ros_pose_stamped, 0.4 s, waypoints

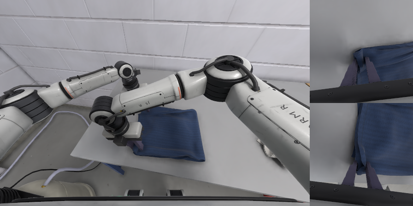R 311 78 818, -3 -21 -98, -10 -97 22, 26. L 519 56 819, -3 -27 -96, -11 -96 27, 25. Base. Head 0 48. Camera 148 0 1287, 67 0 -74, 0 -100 0
right_pose: {position: {x: 0.3105, y: 0.0778, z: 0.8177}, orientation: {x: 0.993, y: -0.053, z: -0.008, w: 0.108}}
right_gripper: {position: 0.0264}
left_pose: {position: {x: 0.5189, y: 0.0559, z: 0.8188}, orientation: {x: 0.989, y: -0.054, z: -0.005, w: 0.135}}
left_gripper: {position: 0.0255}
base: {forward: 0.0000, left: 0.0000, turn_left: 0.000}
head: {pan: -0.001, tilt: 0.839}

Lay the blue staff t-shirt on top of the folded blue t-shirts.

right_pose: {position: {x: 0.3103, y: 0.0706, z: 0.8154}, orientation: {x: 0.988, y: -0.053, z: -0.009, w: 0.147}}
right_gripper: {position: 0.0138}
left_pose: {position: {x: 0.5183, y: 0.0499, z: 0.8154}, orientation: {x: 0.984, y: -0.052, z: -0.011, w: 0.171}}
left_gripper: {position: 0.0147}
